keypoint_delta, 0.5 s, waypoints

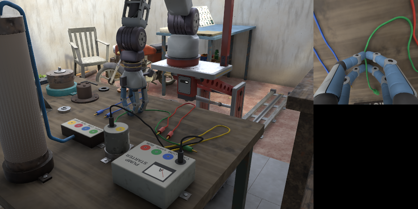R -83 378 878, 0 100 0, 71 0 -71, 0, tips 18 -5 145, 18 6 146, -18 5 146, -18 -6 146. Camera 395, 0 38 93, 100 1 0

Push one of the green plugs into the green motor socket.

R500500500481499518518499482t500483501i500515501m500515500r500485501
